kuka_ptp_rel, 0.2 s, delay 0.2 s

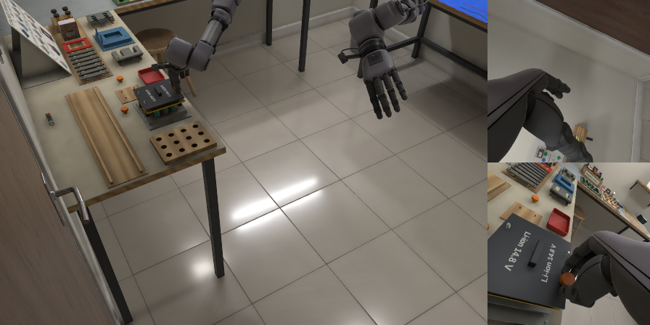R joints -5 2 81 -20 -106 145, 261 -368 898, 0 -1 -100, -82 -57 0, 16, tips 11 31 124, 22 61 125, 5 63 125, -12 43 56, -28 40 51. L joints -10 20 122 159 57 -169, 481 332 1119, 34 53 -78, -92 2 -39, 96, tips 15 12 123, 26 -105 124, 5 -106 125, -16 -106 122, -40 -102 103. Torso joints 698. Base. Camera 1427 305 1778, -68 -25 -69, -32 95 -2

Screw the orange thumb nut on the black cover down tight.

R: PTP_REL {A1 0.04, A2 0.05, A3 0.03, A4 0.02, A5 -0.06, A6 -0.02}
R: GRIP(19.0)
R: SET_thumb({thumb_x -2.1, thumb_y -5.7, thumb_z 1.5})
R: SET_index({index_x 0.0, index_y 3.2, index_z 1.1})
R: SET_middle({middle_x 0.0, middle_y 3.0, middle_z 1.0})
R: SET_ring({ring_x -0.1, ring_y -1.1, ring_z 0.0})
L: PTP_REL {A1 0.04, A2 -0.09, A3 -0.02, A4 -0.02, A5 -0.02, A6 -0.05}
